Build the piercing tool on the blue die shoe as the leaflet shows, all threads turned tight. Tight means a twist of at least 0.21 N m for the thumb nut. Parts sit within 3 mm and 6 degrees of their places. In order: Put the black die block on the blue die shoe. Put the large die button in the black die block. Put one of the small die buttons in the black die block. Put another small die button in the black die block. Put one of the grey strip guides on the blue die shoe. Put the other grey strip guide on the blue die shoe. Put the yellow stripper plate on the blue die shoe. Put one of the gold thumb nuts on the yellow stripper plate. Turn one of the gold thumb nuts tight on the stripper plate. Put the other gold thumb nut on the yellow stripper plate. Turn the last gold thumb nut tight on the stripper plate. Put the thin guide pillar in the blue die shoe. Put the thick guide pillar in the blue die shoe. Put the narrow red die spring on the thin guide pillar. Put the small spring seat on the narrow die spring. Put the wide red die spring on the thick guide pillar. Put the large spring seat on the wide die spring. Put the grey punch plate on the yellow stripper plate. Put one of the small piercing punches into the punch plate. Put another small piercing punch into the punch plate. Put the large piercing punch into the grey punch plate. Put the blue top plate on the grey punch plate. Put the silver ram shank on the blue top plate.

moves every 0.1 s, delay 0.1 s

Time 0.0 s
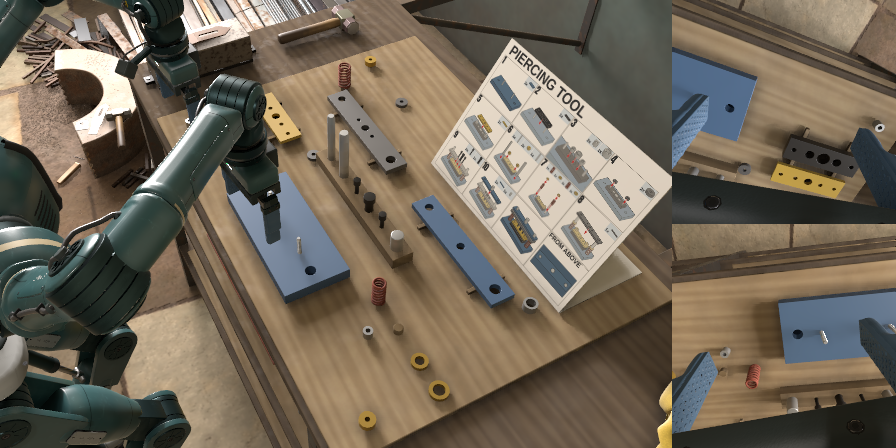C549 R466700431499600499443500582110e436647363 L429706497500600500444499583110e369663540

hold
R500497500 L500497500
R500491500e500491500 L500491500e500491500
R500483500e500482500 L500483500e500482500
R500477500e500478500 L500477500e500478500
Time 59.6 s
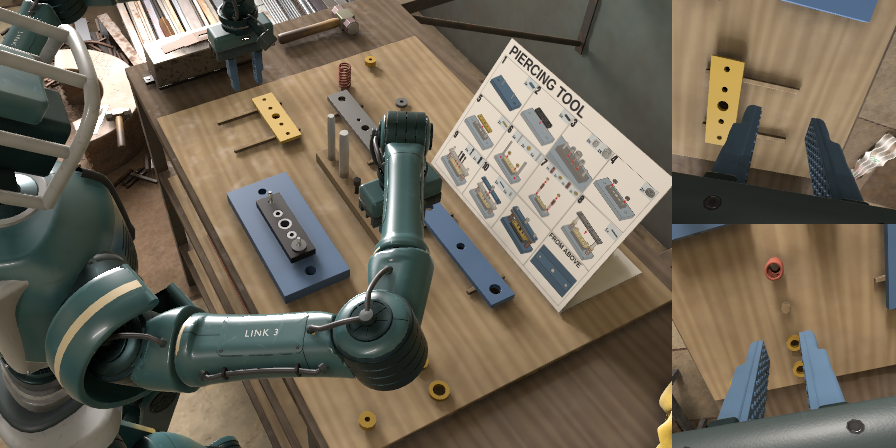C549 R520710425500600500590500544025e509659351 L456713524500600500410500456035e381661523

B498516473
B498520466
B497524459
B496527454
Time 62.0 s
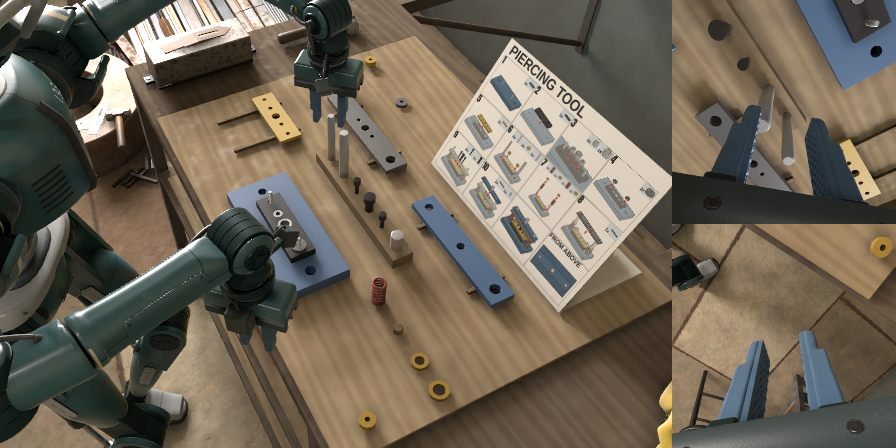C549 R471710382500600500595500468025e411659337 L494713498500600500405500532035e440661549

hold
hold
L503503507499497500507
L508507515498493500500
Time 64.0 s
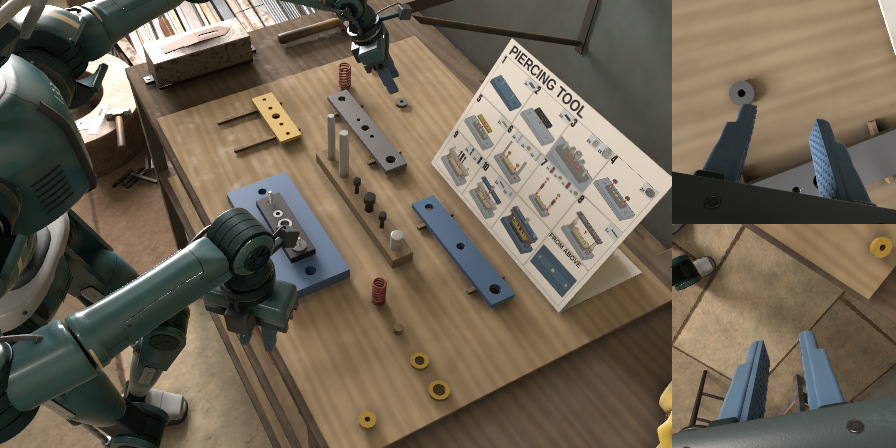C549 R471710382500600500595500468025e411659337 L531741561545589500502499400042e432679565

L511520520501484496500
L506518512501489497500
L503513505
L501507502
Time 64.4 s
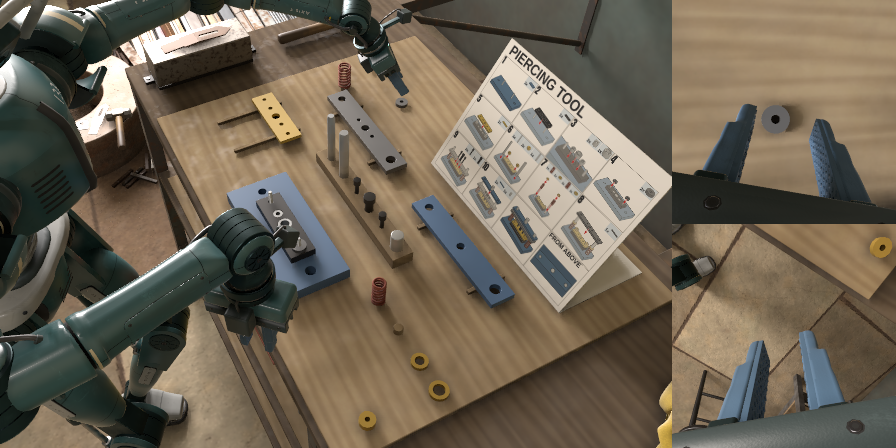C549 R471710382500600500595500468025e411659337 L534749567549587509519500402042e435683562

L500503500500500500500
hold
hold
L500505500
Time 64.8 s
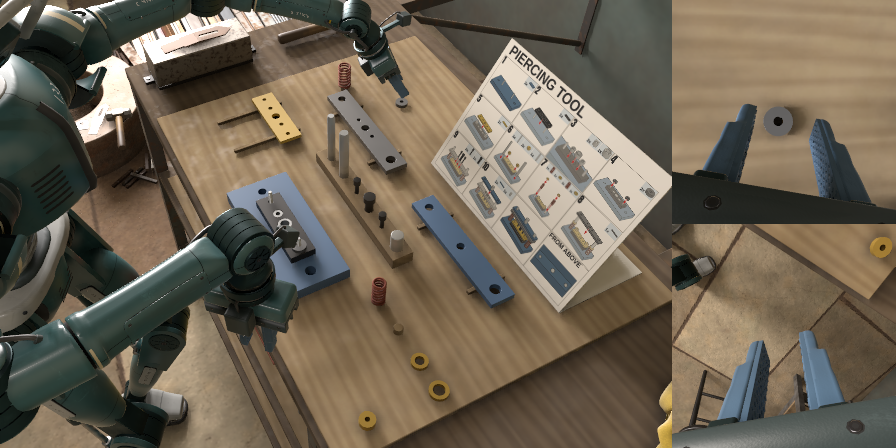C549 R471710382500600500595500468025e411659337 L534750567549587509519500402042e435683562

L500510500
L502515500501500500500
L503518501
L503517501
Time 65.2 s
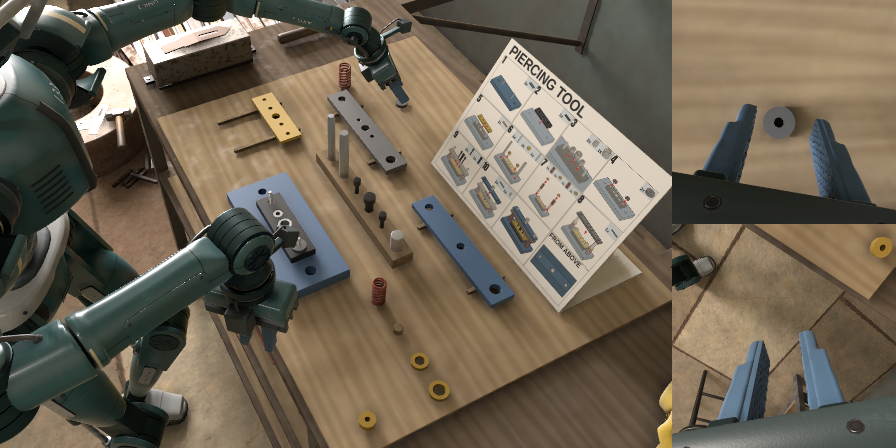C549 R471710382500600500595500468025e411659337 L535757567548587510519501402042e436687560

L503513501500499500500
L502508500
L501505500500500500460
L501502500500500500460
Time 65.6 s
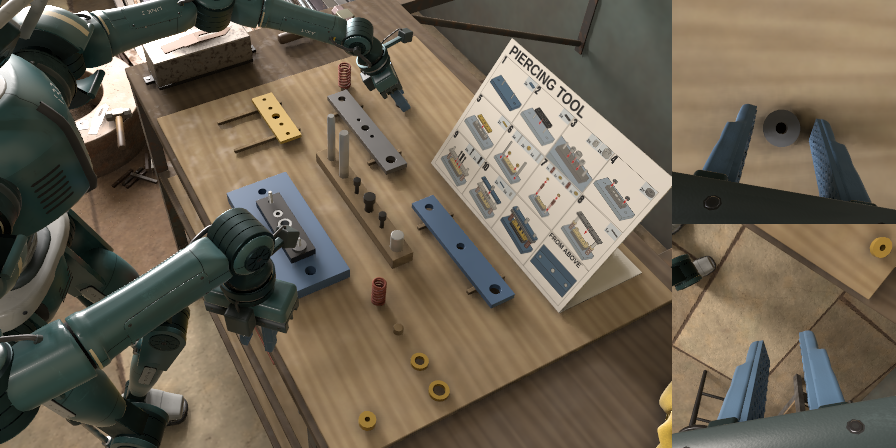C549 R471710382500600500595500468025e411659337 L536760567548587510520501402041e438689558

L500500500500500500460
hold
hold
hold
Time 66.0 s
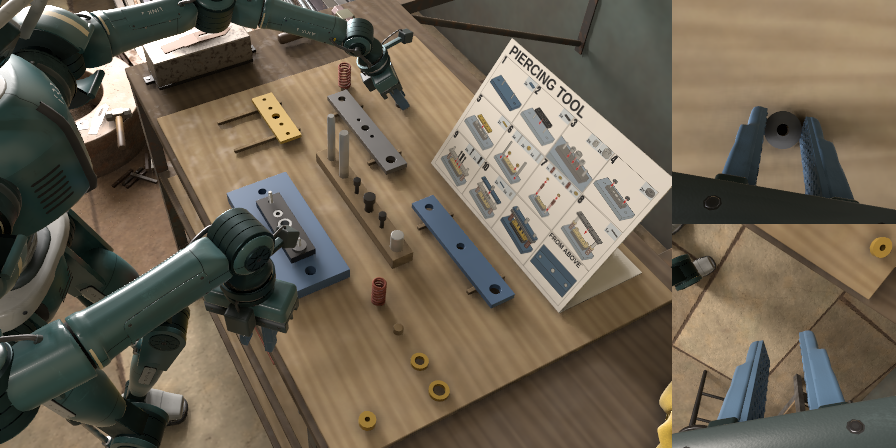C549 R471710382500600500595500468025e411659337 L536760567548587510520501402027e438689558

hold
L500495500500501500500
L498489499500502500500
L491485494500504500500
L482484489500506500500
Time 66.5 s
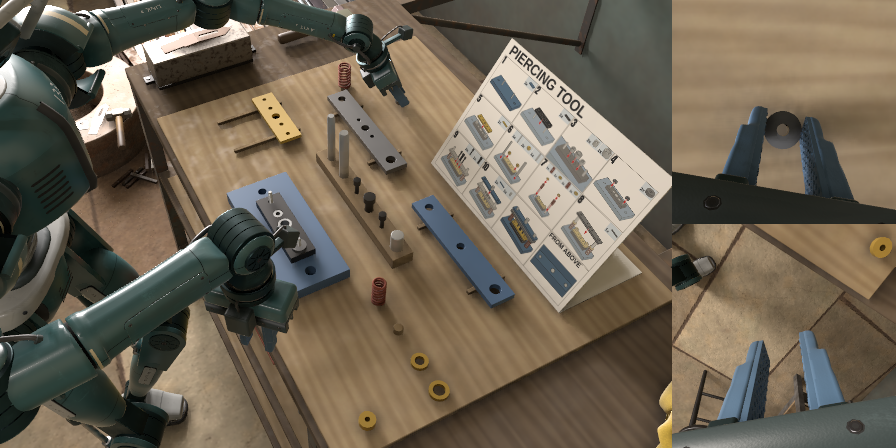C549 R471710382500600500595500468025e411659337 L533755565549587508515501401027e435686561

Re500500500 L473485483500510500500e475480527
L466487478500514500500
L460489473499517501500
L456490469499520501500
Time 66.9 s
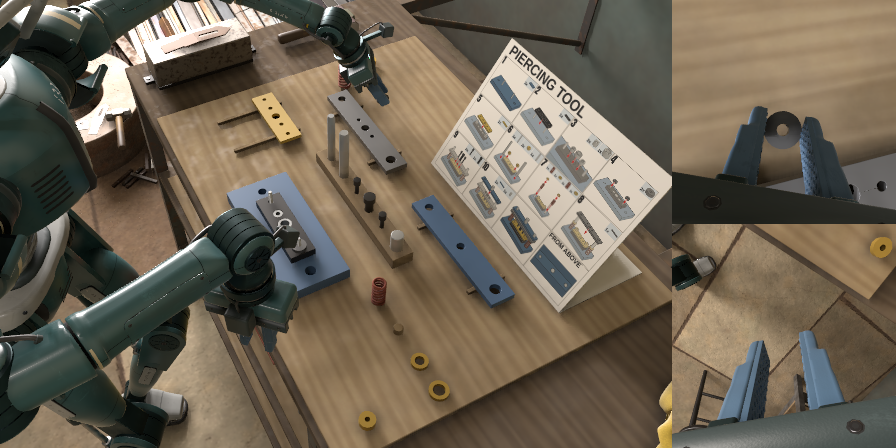C549 R471710382500600500595500468025e411659337 L519750557550587499497501400027e422679574

L456490466500523501500
L458491463500525501500
L459491461500527501500
L461491459499528501500
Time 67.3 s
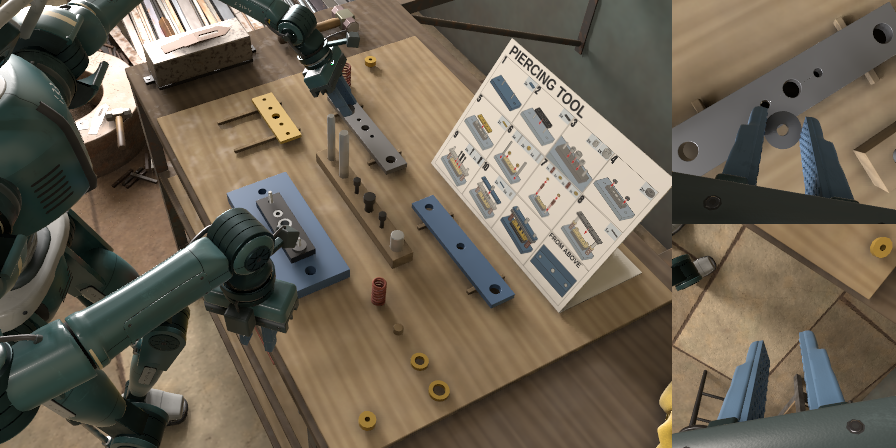C549 R471710382500600500595500468025e411659337 L498745539545587479456501410027e409679582

L463491456499528501500
L465490454500528500500e492497503
L468490452500528500500e501495499
L470490451500527501500
